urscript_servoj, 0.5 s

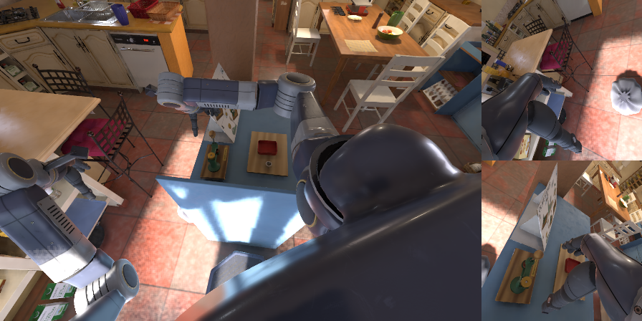R joints 30 82 -85 85 46 -104 103, 568 -208 1207, 0 1 -100, 58 -81 0, 96, tips 15 -12 123, 21 106 124, 4 106 125, -13 107 122, -28 104 102. L joints 0 37 -1 101 0 -101 1, 545 188 1209, 0 0 -100, -100 0 0, 96, tips 15 12 123, 21 -106 124, 4 -106 125, -13 -107 122, -28 -104 102. Torso joints 813. Base. Head -36 56. Camera 92 -44 1662, 46 -33 -83, -58 -81 0
servoj([0.5274, 1.4385, -1.4868, 1.4792, 0.8021, -1.8159, 1.7905]) # right
rq_move(0) # right
set_thumb([0.015, -0.012, 0.123]) # right
set_index([0.021, 0.106, 0.124]) # right
set_middle([0.004, 0.106, 0.125]) # right
set_ring([-0.013, 0.107, 0.122]) # right
set_little([-0.028, 0.104, 0.102]) # right
servoj([-0.0001, 0.6389, -0.0167, 1.7704, 0.0005, -1.7627, 0.0175]) # left
rq_move(0) # left
set_thumb([0.015, 0.012, 0.123]) # left
set_index([0.021, -0.106, 0.124]) # left
set_middle([0.004, -0.106, 0.125]) # left
set_ring([-0.013, -0.107, 0.122]) # left
set_little([-0.028, -0.104, 0.102]) # left
set_torso([0.813])
set_base([0.000, 0.000, 0.0000])
set_head([-0.6198, 0.9706])

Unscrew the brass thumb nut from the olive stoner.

servoj([0.5255, 1.4390, -1.4867, 1.4792, 0.8020, -1.8172, 1.7919]) # right
servoj([0.0016, 0.6386, -0.0157, 1.7703, 0.0018, -1.7628, 0.0155]) # left
set_base([-0.004, -0.025, 0.0523])
set_head([-0.6184, 0.9700])
